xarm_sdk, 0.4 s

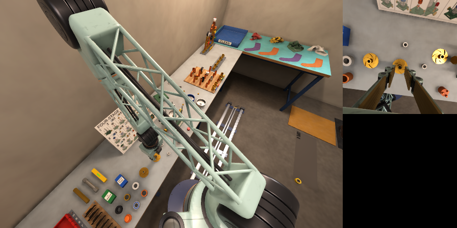R 332 311 864, 0 0 -100, 82 -58 0, 36. Base. Head -2 55. Camera 52 207 1762, 58 -2 -82, -4 -100 0
arm.set_servo_cartesian([331.9, 310.5, 864.1, 179.9, 0.1, 54.6])
arm.set_gripper_position(174)
base.move(0.0, 0.0, 0.0)
head.move(-2.2, 54.7)

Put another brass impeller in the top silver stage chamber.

arm.set_servo_cartesian([333.4, 313.0, 837.0, 179.9, 0.1, 54.6])
arm.set_gripper_position(173)
